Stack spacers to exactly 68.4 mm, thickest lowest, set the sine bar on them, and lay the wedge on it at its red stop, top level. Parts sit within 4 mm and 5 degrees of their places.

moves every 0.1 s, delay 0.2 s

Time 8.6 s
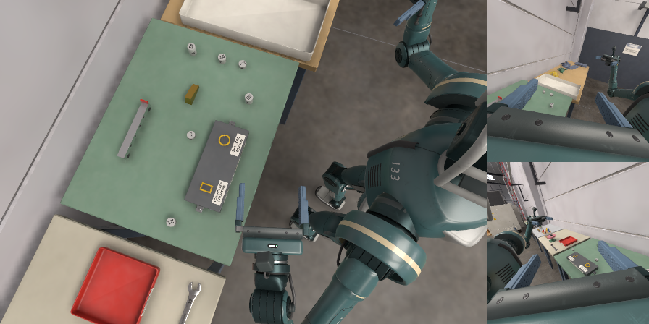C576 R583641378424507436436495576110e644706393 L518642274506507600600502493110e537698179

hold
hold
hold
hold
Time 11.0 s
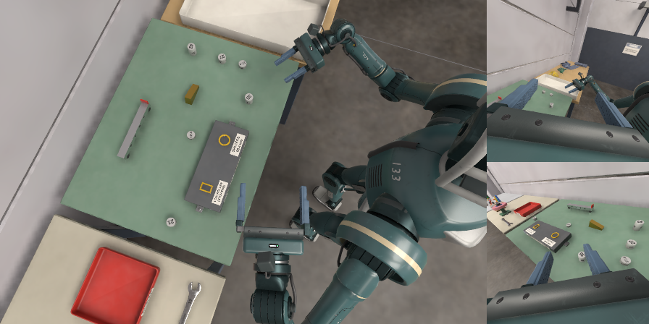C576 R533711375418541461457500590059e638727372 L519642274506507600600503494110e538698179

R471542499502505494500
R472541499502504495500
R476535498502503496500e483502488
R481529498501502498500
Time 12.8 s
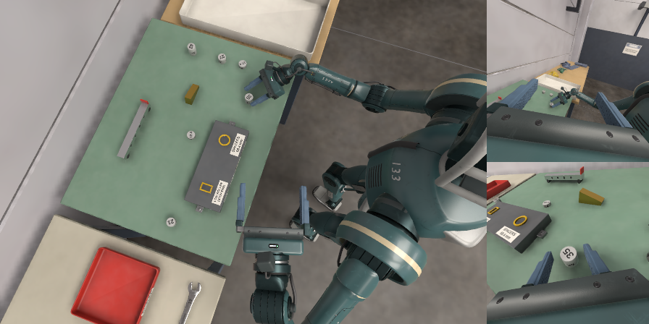C576 R507749373419552471467501594053e621729362 L519642274506507600600503494110e538698179

hold
hold
R500500501500500500476
hold
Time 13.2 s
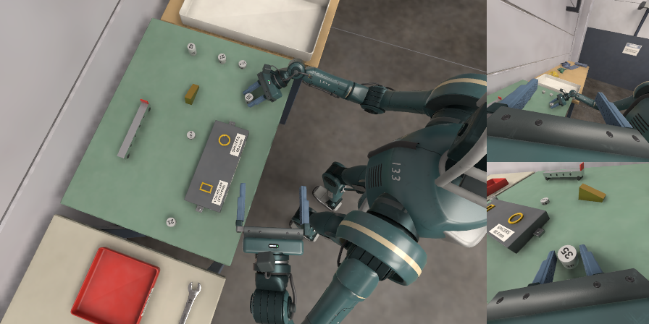C576 R506752372419552471467501594045e620729361 L519642274506507600600503494110e538698179

hold
R500499500
hold
hold
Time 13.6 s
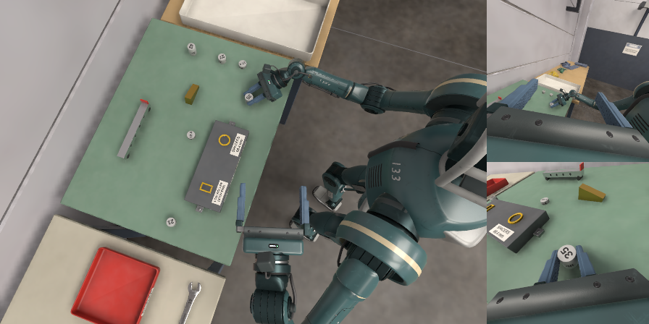C576 R506752373419552471467501594031e620729361 L519642274506507600600503494110e538698179

R500497500
R500492500
R499485498
R497478494
R492476484500499500500e491498496
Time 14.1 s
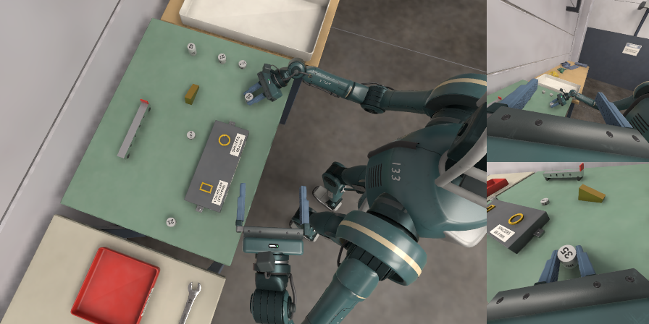C576 R506750373419552471467501594031e620729362 L519642274506507600600503494110e538698179

R485478473500497500500
R481484463500495500500
R479489459500494500500
R478492457499493500500
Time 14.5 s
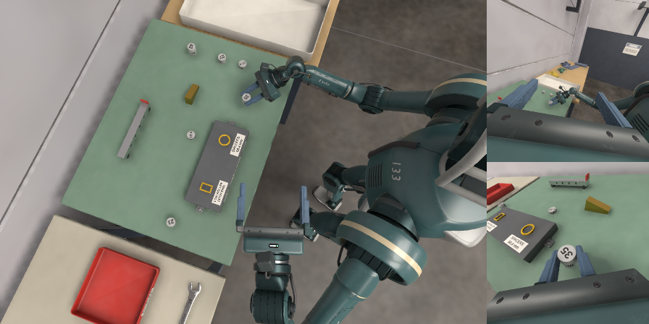C576 R503741366420552470465501594031e617728361 L519642274506507600600503494110e538698179

R478494457500493500500
R479496457500493500500e477493483
R479497458500493500500e477492481
R481499463500494500500
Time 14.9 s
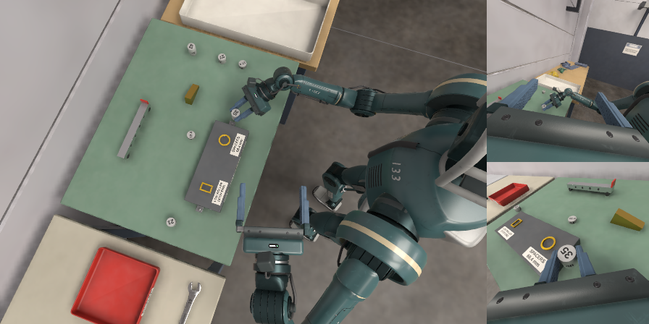C576 R493738348424552462456502590031e607725356 L519642274506507600600503494110e538698179

R485502470500496501500
R490506480
R495508490
R499507497
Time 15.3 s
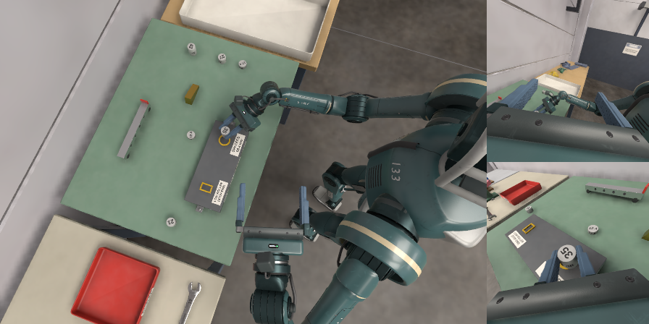C576 R485738332427552455448501586031e599721349 L519642274506507600600503494110e538698179

hold
hold
hold
R500501501
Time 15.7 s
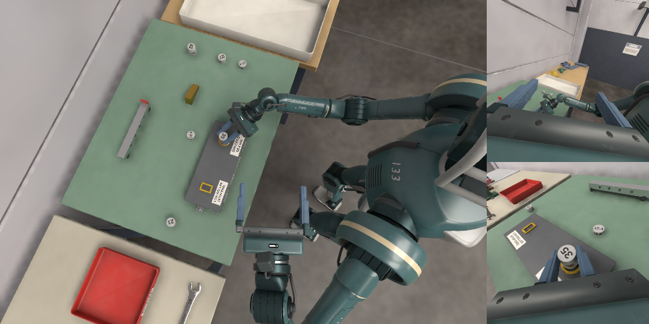C576 R483740329427551455448501585031e598721347 L519642274506507600600503494110e538698179

R501503501
R501504500
R501505500
R500505500
R500505500
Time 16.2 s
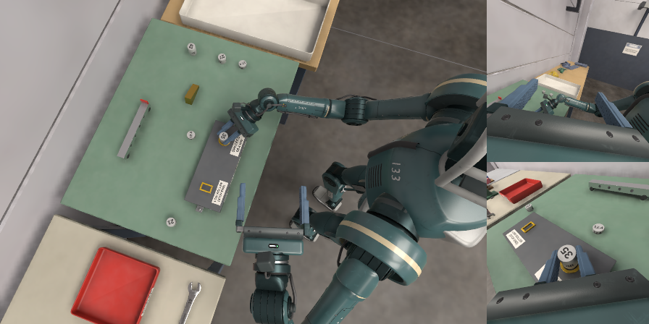C576 R484741329427551455448501586031e598721347 L519642274506507600600503494110e538698179

R500504500
R501503500
hold
R500501500
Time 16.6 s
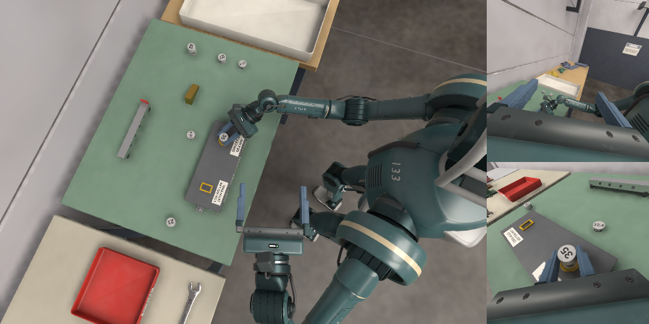C576 R484744329427552455448501585031e598722347 L519642274506507600600503494110e538698179

R500502500500500500523
hold
hold
hold
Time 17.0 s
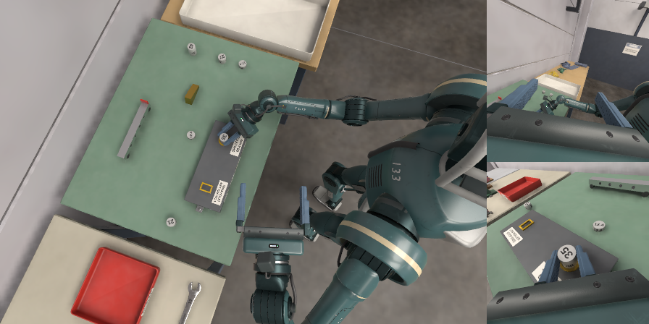C576 R484744329427551455448501585032e598722347 L519642274506507600600503494110e538698179

hold
hold
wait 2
R503493502 L496506499500500500460
R508485504 L490514498500499500460
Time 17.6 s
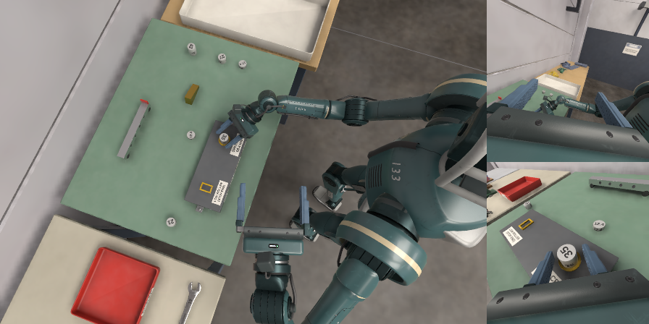C576 R484744329427551455448501585054e598722347 L519642274506507600600503494110e538698179

R516480508 L484522497499497500460
R524478512e518510510 L479528496497495500461
R533476517e524512512 L474534495495492500500
R540476519 L470538494494488499500
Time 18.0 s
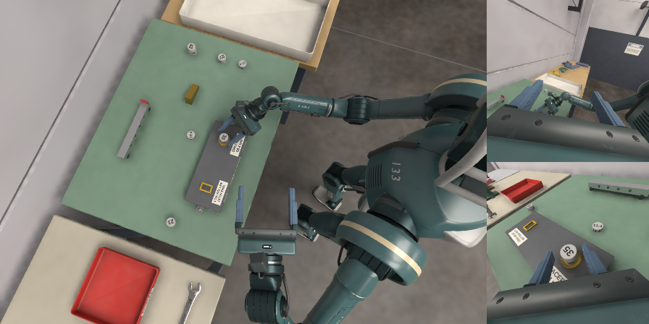C576 R487739331427551455448501586054e601723349 L515647273504507600600503496088e540702180

R543477521500501500500 L469540494493486499500
R544478522500502500500 L470539494493486499500
R545479522500502499500e531508515 L470539494493485498500
R545479521500501499500e531506514 L469539493493485498500e515499493
